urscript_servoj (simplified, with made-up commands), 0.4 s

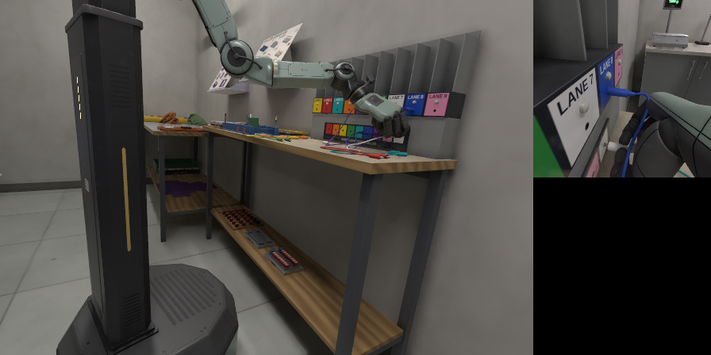R joints 41 22 71 -30 -54 90, 572 -508 898, 51 -18 -84, -34 -94 0, 0, tips 22 42 129, 25 66 131, 8 53 78, -13 51 69. Torso joints 751. Base. Camera -310 -827 934, 69 69 -23, 72 -69 7
servoj([0.7084, 0.3841, 1.2328, -0.5291, -0.9499, 1.5662])
rq_move(255)
set_thumb([0.022, 0.042, 0.129])
set_index([0.025, 0.066, 0.131])
set_middle([0.008, 0.053, 0.078])
set_ring([-0.013, 0.051, 0.069])
set_torso([0.751])
set_base([0.000, 0.000, 0.0000])

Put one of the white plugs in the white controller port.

servoj([0.7027, 0.4056, 1.2020, -0.5347, -0.9469, 1.5750])
rq_move(254)
set_thumb([0.026, 0.068, 0.113])
set_index([0.030, 0.042, 0.114])
set_middle([0.008, 0.054, 0.077])
set_ring([-0.014, 0.052, 0.067])
